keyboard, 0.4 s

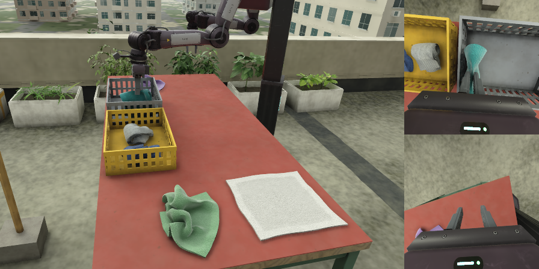R -45 429 1947, -1 100 9, 100 1 1, 42. L -252 450 1223, -6 100 -6, -25 5 97, 7. Base. Camera 1391, 2 47 88, 100 -5 0

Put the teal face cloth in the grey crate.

L> a7 f26 w26 k5 l1 x3
